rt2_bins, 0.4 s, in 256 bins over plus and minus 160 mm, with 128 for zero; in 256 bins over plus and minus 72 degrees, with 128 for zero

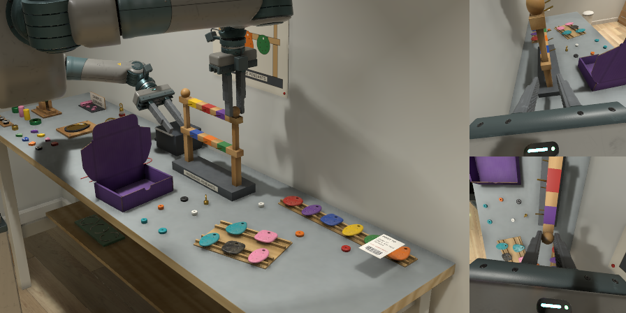R 597 -63 257, 0 -1 -100, 100 6 0, 28. L 564 231 126, 10 -86 -50, -99 -12 0, 42. Base. Camera -296 -1435 826, 50 77 -40, 83 -55 -2

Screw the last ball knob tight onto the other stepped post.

0 128 128 128 129 128 41 207 128 128 128 128 128 128 171 128 128 128
